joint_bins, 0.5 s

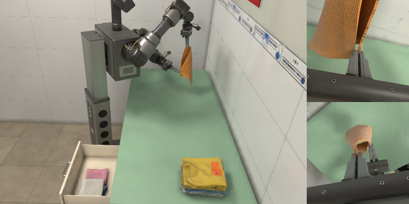R joints 131 -3 -123 79 -71 43 32, 559 -68 1173, 4 -10 -99, -74 -67 3, 3. L joints 74 20 -108 121 8 -54 -89, 491 -81 985, 60 -70 -39, -69 -70 20, 2. Torso joints 758. Base. Camera -548 -1575 1838, 41 74 -53, 88 -47 3

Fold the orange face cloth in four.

127 125 117 119 125 139 182 0 152 124 127 139 68 124 192 0 127 128 128 128
